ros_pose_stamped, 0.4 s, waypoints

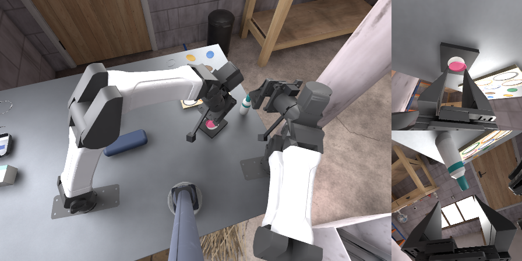R 266 -304 117, 96 8 -26, -1 97 26, 75. L 247 -140 34, 23 -32 -92, 82 57 0, 35. Camera -96 -12 627, 47 -9 -88, -19 -98 0
right_pose: {position: {x: 0.2657, y: -0.3044, z: 0.1173}, orientation: {x: 0.074, y: 0.789, z: 0.106, w: 0.601}}
right_gripper: {position: 0.0750}
left_pose: {position: {x: 0.2471, y: -0.1399, z: 0.0335}, orientation: {x: 0.455, y: 0.867, z: -0.092, w: 0.180}}
left_gripper: {position: 0.0347}

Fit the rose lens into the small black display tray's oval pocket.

left_pose: {position: {x: 0.2481, y: -0.1457, z: 0.0274}, orientation: {x: 0.448, y: 0.869, z: -0.099, w: 0.186}}
left_gripper: {position: 0.0338}
